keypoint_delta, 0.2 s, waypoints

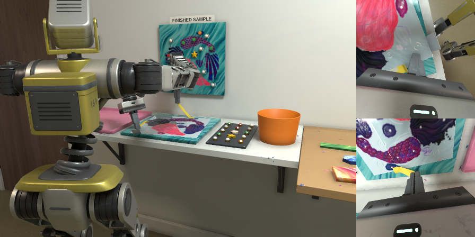R -10 314 1477, 0 100 1, -96 0 29, 1. L -191 384 1268, 24 94 -25, -80 5 -59, 0. Base. Camera 416, -1 27 96, 100 2 0

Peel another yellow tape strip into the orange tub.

R521443484495500500503500497 L500505500500500499500500499 B500500500
